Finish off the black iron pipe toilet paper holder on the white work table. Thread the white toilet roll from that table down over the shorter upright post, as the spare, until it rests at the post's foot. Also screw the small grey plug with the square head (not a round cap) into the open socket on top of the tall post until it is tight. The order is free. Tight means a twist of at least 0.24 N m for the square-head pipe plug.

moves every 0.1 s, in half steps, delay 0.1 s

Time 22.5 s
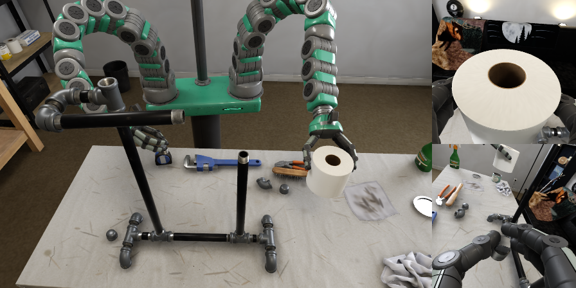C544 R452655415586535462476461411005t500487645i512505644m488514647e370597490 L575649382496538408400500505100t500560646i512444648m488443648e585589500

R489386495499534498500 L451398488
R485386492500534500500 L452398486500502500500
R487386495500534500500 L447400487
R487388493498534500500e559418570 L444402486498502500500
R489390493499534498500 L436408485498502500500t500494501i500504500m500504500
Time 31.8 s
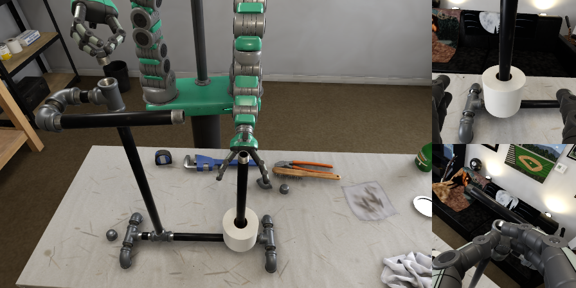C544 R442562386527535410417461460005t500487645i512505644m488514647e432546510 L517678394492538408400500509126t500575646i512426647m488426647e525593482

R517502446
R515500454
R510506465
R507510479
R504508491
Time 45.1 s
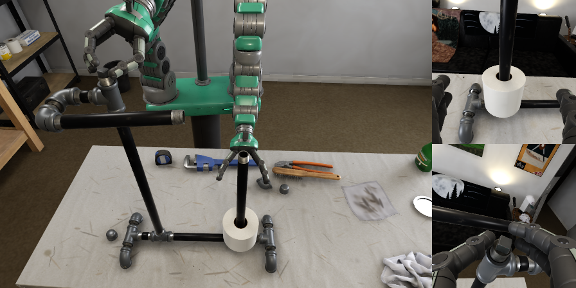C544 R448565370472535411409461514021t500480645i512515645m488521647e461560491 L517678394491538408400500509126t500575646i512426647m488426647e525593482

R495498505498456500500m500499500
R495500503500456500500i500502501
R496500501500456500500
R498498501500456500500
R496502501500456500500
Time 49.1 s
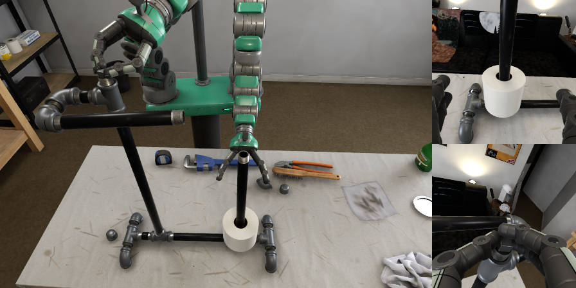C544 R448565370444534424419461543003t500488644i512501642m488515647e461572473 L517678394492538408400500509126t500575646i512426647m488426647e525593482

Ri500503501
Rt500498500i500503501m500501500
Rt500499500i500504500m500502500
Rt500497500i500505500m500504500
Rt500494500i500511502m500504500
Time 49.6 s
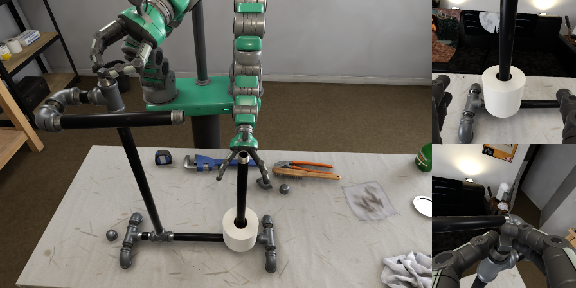C544 R448565370443535426419461544008t500485644i512505643m488517647e462573470 L517678394492538408400500509126t500575646i512426647m488426647e525593482

Rt500492500i500511503
Rt500495501i500510503
Rt500498501i500506502
Ri500504501
hold
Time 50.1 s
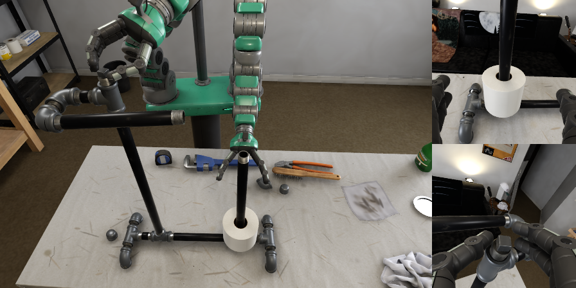C544 R448565370443535426419461544024t500478645i512519646m488520647e462573470 L517678394492538408400500509126t500575646i512426647m488426647e525593482

hold
R500498500500494500500
R498498501500486500500e469488526
R495498503498482500500e463486534
R500500500500480500500e466484537
R500502498502480500500
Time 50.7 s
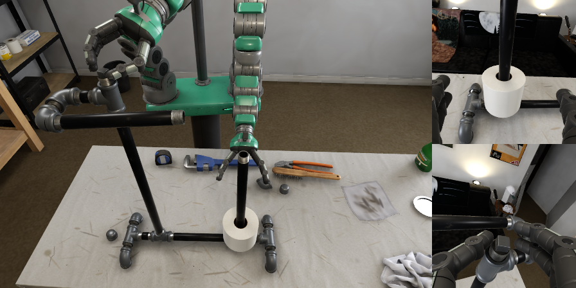C544 R448565370448534421416461538025t500478645i512520646m488520647e458571474 L517678394491538408400500509126t500575646i512426647m488426647e525593482

R503506497502482500500e503478546
R500502500500484500500e526476556
R500498502498484500500e531478553
R498496501499484498500e523484542
R500498502500484498500e515488532
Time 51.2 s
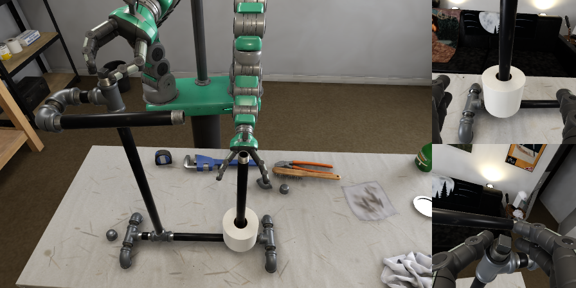C544 R448566370460535415412460525025t500478645i512520646m488520647e459566485 L517678394491538408400500509126t500575646i512426647m488426647e525593482

R500498502500482500500e511490529
R498500501500474500500e507488532
R497496503498466500500e493478537
R495494505498460500500e473464537
R495498503500458500500e448454529
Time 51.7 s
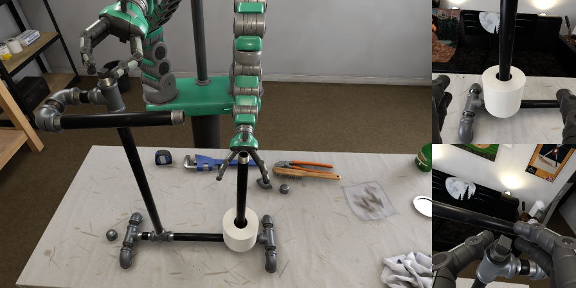C544 R448565370482534408408461504025t500478645i512520646m488520647e461562493 L517678394491538408400500509126t500575646i512426647m488426647e525593482

R494504501500458500500e425450519
R495502503500456502500
R498500501500456502500
R496502499500456502500
R494504499500456500500
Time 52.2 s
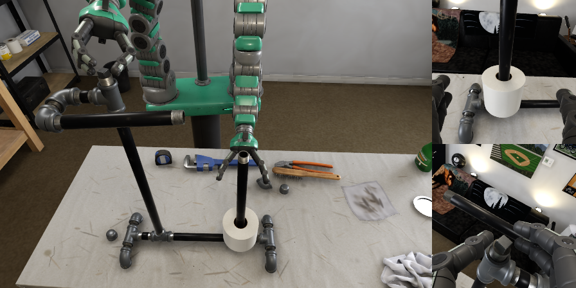C544 R448565371519534408413461468025t500478645i512520646m488520647e440551498 L517678394491538408400500509126t500575646i512426647m488426647e525593482

R494502501500454500500
R494498501500454500500
R494500499500454500500t500501500m500498499
R494496499500454500500t500506500i500495500m500494499
R494498499500454500500t500505500i500491501
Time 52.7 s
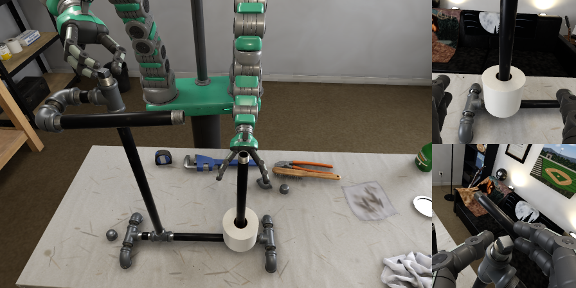C544 R447565371553534422433461437024t500479645i512520646m488520647e414551489 L517678394491538408400500509126t500575646i512426647m488426647e525593482

R493498496500454500500t500505500i500496500m500495500
R495498497498456500500t500505500i500495500m500501500
R497500497500472500500t500503500i500499500m500499500
R502500500500504500500t500509496i500492497m500493497
R505496503500530500500t500518491i500485494m500485494
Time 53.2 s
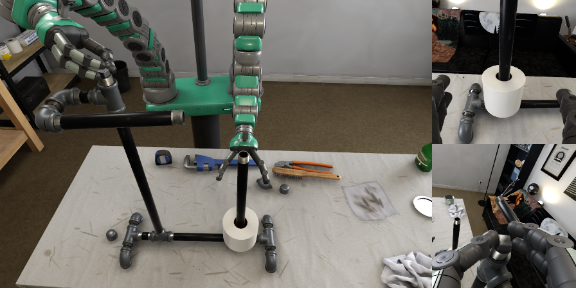C544 R447566370574534443455462419012t500485646i512513647m488516647e399561471 L517678394492538408400500509126t500575646i512426647m488426647e525593482

R505496505500542502500t500524487i500482491m500481492
R504500501500546502500t500519490i500488494
R504500501500546500500m500480492
R501500502500546500500t500514493i500499500m500482493
R504500501501546502500t500508497i500504503m500487496
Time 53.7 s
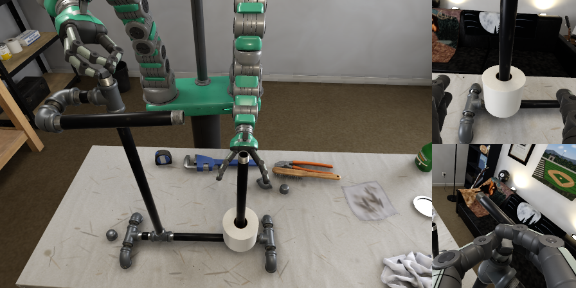C544 R448565371549534420429462440000t500490643i512498640m488515646e412551488 L517678394492538408400500509126t500575646i512426647m488426647e525593482

R504498501501546502500t500505499i500506504m500490497
R504500501500546500500t500506498m500489496
R504500501500546500500t500505498i500504502m500491497
R504500501500546500500t500505498i500503501m500493497
R504500499500546500500t500505498
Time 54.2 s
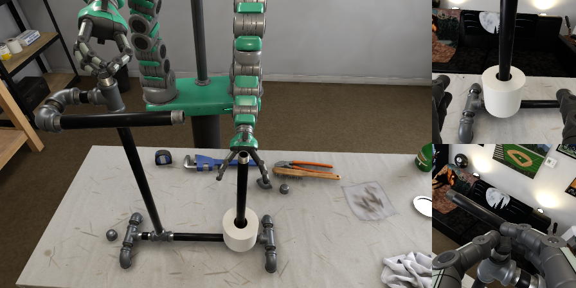C544 R448565371517535408413461469005t500487645i512503644m488514647e438550498 L517678394492538408400500509126t500575646i512426647m488426647e525593482

R505502497500546500500
R507504498500546500500t500507497m500493497
R505502497500544500500t500509496i500498499m500491497e549542469
R505502497500540500500t500511495i500496498m500489496e521530462
R500500498500534500500t500512495i500495498m500486495e503520462
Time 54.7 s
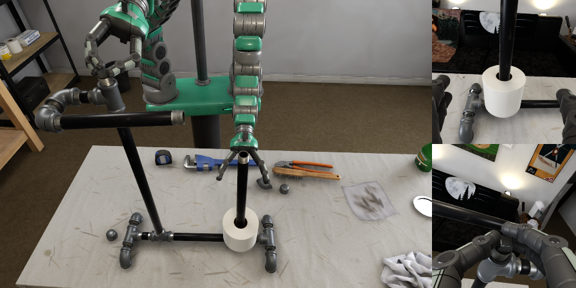C544 R448566370476535409409461510005t500488644i512505644m488515646e461562494 L517678394492538408400500509126t500575646i512426647m488426647e525593482

R500500498500526500500t500513494i500494497m500484493e493516461
R500500498500522498500i500496498e482514457
R500500498500520498500t500512495e471520448
R500498498500518500500i500499500m500484494e472524444
R498498500500516500500t500510496i500500501m500485494e482526446
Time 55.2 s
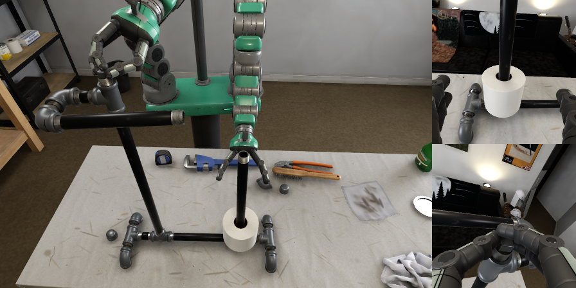C544 R448566370456534417413461530001t500489644i512500642m488515646e459567483 L517678394492538408400500509126t500575646i512426647m488426647e525593482

R498496500500516500500i500501501e499522454
R498496500499516498500t500507497i500502501m500487495e515516464
R498496500500516500500t500506498i500503501m500490496
R500498500500516502500t500502500i500505502m500493498
R498500500500506500500t500502499i500501500m500498499
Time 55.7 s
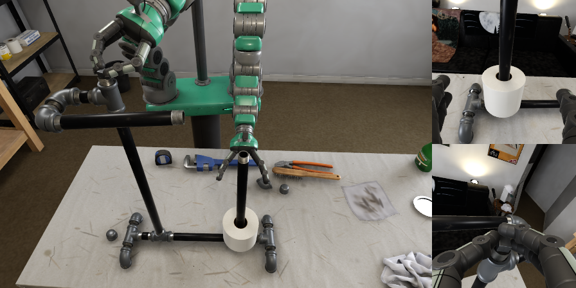C544 R448565370446535424417461541004t500487645i512502643m488514646e459572472 L517678394492538408400500509126t500575646i512426647m488426647e525593482

R498500501500494500500t500501499i500498499m500501500e481504504
R496498501500486500500t500500499i500498499m500501500e457504508
R498502500500482502500t500500499i500500499m500503500e448510504
R500502502500482500500t500499499i500502500m500503500e440518494
R498504501502478500500t500497500i500504500m500504500e427524487
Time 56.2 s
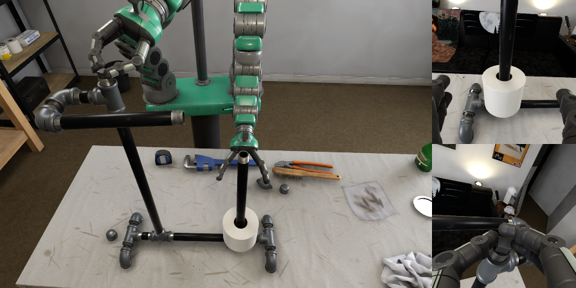C544 R448565370451534420415461535007t500485645i512502643m488516646e454574471 L517678394492538408400500509126t500575646i512426647m488426647e525593482

R498504500502472500500t500493500i500514502m500505500e415526486
R498502500502466500500t500495501i500515503m500503500e408524490
R500502502500462500500e401522493
R497502503500458500500i500507502e394520497
R496504501502454500500e391518499
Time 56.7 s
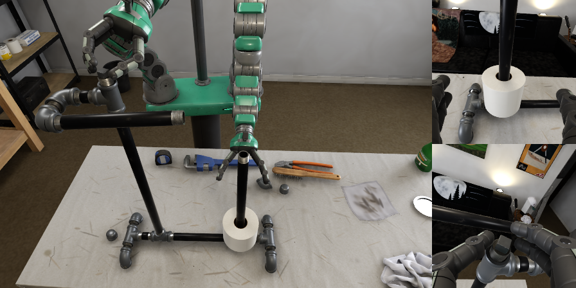C544 R448565370470534411409461515022t500479645i512516645m488520646e434580469 L517678394491538408400500509126t500575646i512426647m488426647e525593482

R495502503502452499500e393514499
R497500503500452498500e399512502
R498500501500454500500i500501500e404512504
R496504501500454500500e409510501
R498502501500452500500e416510498
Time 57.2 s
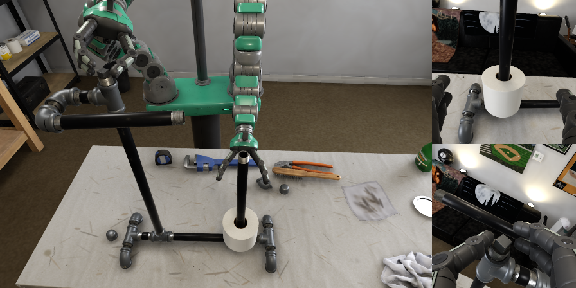C544 R448565370509534407411461476024t500479646i512519646m488520646e409583469 L517678394491538408400500509126t500575646i512426647m488426647e525593482

R496500501500452498500e422510490
R496500501500452498500e430518475
R498502501500454500500e438518469
R496498499498454500500t500503500i500499500m500498500e445514464
R498498500500454500500t500505500i500493500m500493500
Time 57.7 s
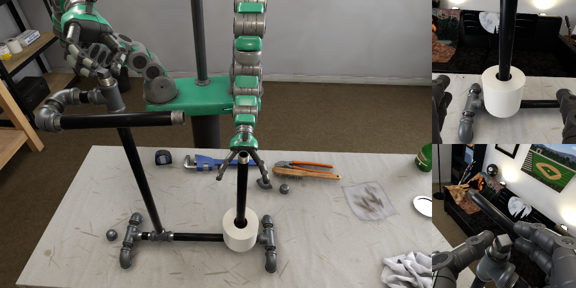C544 R447566371545535418427461443024t500479646i512520646m488520646e391586465 L517678394491538408400500509126t500575646i512426647m488426647e525593482

R494500499500456498500t500505500i500491500m500490500
R497502497500456500500t500505500i500496500m500495500
R497502497500460500500t500505500i500495500m500501500
R502500500500488500500t500506498i500497499m500496498
R503498503500520500500t500512494i500492496m500489495
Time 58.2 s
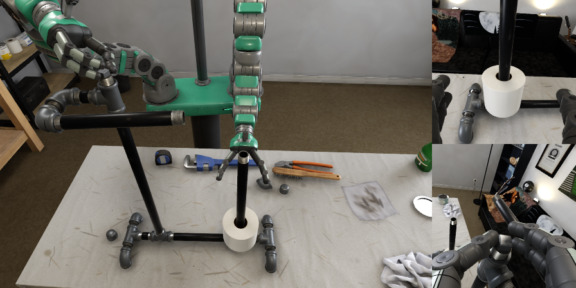C544 R447566371572534440453461421011t500486646i512512646m488516647e382589452 L517678394492538408400500509126t500575646i512426647m488426647e525593482

R503498503500540500500t500514493i500491496m500486495
R503498503500544500500t500509495i500495498m500489496e533484559 L500500500
R503496503500546500500t500506498i500499501m500489497
R504500501500544500500t500507497i500501500m500488496
R504500501500544500500t500506498i500501501m500489497
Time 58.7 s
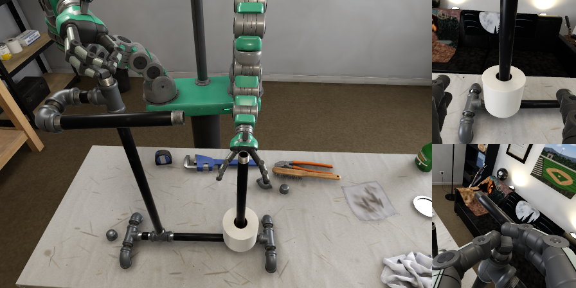C544 R447565371547535419428461442005t500488644i512505644m488515647e388587463 L517678394492538408400500509126t500575646i512426647m488426647e525593482

R504500501500544500500m500490496 L502500500
R504500501500544500500i500501501
R504500499500544500500t500506498
R504500499500544500500i500501500m500491497
R504500499500544502500t500505498
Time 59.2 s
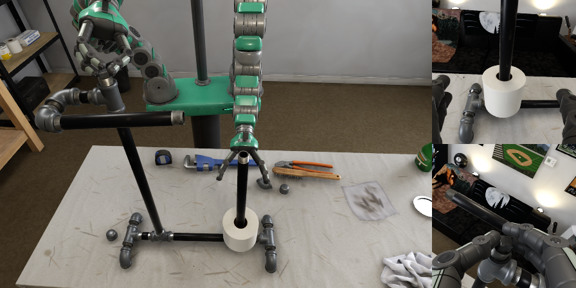C544 R448566370513535407412461473006t500487645i512506644m488514647e403579474 L517678394492538408400500509126t500575646i512426647m488426647e525593482

R504500499500544502500
R505500497500544500500i500501500
R503502497500544500500
R505502497500542500500t500506498m500492497e623480511
R503500497500532500500t500508497i500499499m500491496e607490507
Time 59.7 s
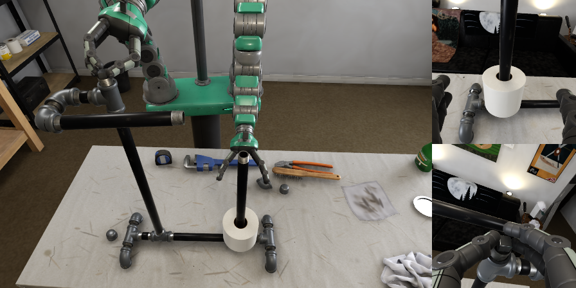C544 R448566370477535409408461508007t500487645i512507644m488514647e427570479 L517678394492538408400500509126t500575646i512426647m488426647e525593482

R502500499500522500500t500510496i500497499m500489496
R500498502500514502500
R497492503498512501500t500506498i500500501m500491497e535502500
R498494501498512500500t500507498i500501501e522510487 L500500502
R500502498500512500500t500510496i500499500m500491496e523512483
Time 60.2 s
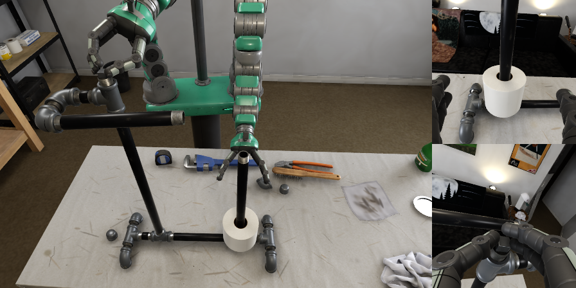C544 R448565370463534414411461523006t500486645i512505644m488513647e446568481 L517678394492538408400500509126t500575646i512426647m488426647e526593482

R502502499500510502500t500512495i500498499m500491496e530508487 L498500500
R502504499500510502500e533506490
R500502498500514500500t500505498i500500499m500495499e532506485
R500502498502516500500t500499501i500501501m500499500e531512473
R500500498500518500500t500498501i500503501m500500499e534512471
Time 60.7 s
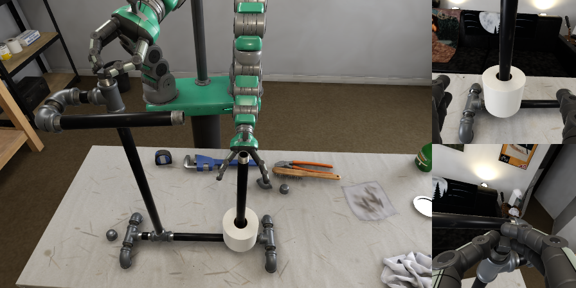C544 R448565370455534417413461531005t500487645i512504643m488514647e452571477 L517678394492538408400500509126t500575646i512426647m488426647e525593482

R502502499500518502500t500497500i500504501m500501499e542508479
R502500499500518502500t500497500m500502500e541510477
R502502499500514502500t500497499i500504500m500503500e533516473
R500504498t500495499i500510501m500506500e517514479
R501500502500504500500t500496500i500510502m500505500
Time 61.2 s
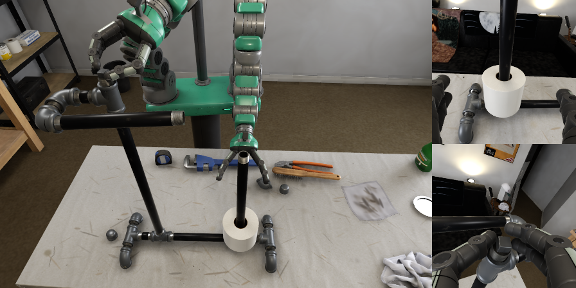C544 R448566369444535425418461543013t500482646i512509644m488516646e461574469 L517678394492538408400500509126t500575646i512426647m488426647e525593482

Rt500498500i500508502m500503500
Ri500505501
R499500498500498502500e489508493
R498500500500490500500e467526482
R498500500500484500500
